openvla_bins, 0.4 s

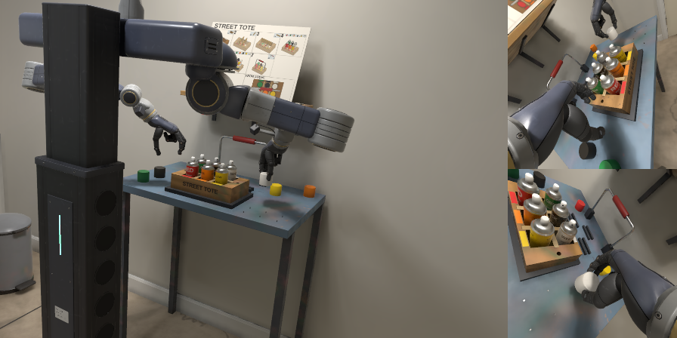R 44 20 1334, -11 96 25, -26 -27 93, 35, tips 16 20 124, 24 70 125, 6 70 125, -10 40 59, -21 40 54. L -311 -65 1405, 0 94 35, -97 8 -23, 60, tips 15 -9 124, 24 -84 126, 6 -85 125, -10 -40 66, -22 -39 59. Base. Camera 460, 11 -96 -25

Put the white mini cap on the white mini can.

74 80 145 128 128 128 52 128 129 128 128 128 128 128 128 128 128 129 126 128 130 125 63 146 154 115 98 134 159 128 128 128 128 128 128 128 128 128 128 128 129 128 128 128 128 128 128
